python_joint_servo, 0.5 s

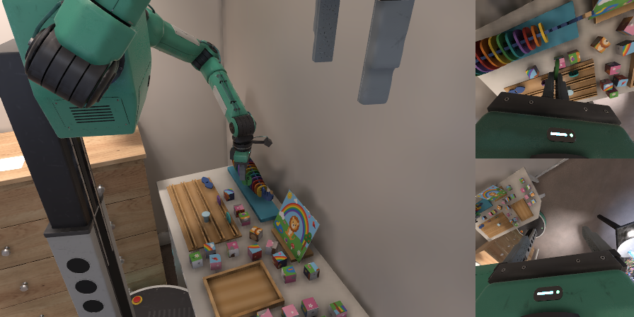R joints 141 -11 103 98 41 84 102, 420 -551 800, 0 0 -100, 0 -100 0, 110. L joints 51 46 -98 107 50 -66 57, 414 210 170, -1 -1 -100, -27 -96 1, 5. Torso joints 920. Base. Camera 292 -847 889, 8 85 -52, 99 -11 -2
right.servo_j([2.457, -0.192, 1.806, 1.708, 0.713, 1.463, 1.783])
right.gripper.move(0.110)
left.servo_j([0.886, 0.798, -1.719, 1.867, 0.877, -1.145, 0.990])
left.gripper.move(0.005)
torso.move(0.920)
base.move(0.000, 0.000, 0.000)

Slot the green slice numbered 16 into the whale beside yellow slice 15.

right.servo_j([2.457, -0.192, 1.806, 1.710, 0.713, 1.462, 1.782])
left.servo_j([0.890, 0.753, -1.624, 1.758, 0.950, -1.182, 1.239])
left.gripper.move(0.000)
